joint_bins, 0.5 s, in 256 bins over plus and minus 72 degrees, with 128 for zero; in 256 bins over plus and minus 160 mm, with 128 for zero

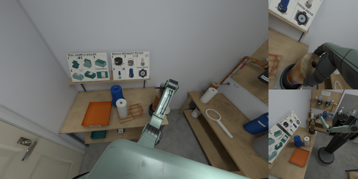R joints 105 38 84 11 -86 -16, -48 -695 377, 0 0 -100, 6 -100 0, 103, tips 20 -4 149, 28 118 150, 5 119 150, -16 113 146. Torso joints 799. Base. Head -75 46. Camera 51 -80 1020, 19 -67 -72, -96 -27 0

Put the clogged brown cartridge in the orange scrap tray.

126 130 133 128 121 129 195 128 128 128 128 128 128 128 128 128 128 128 128 128 128 128 128 128 128
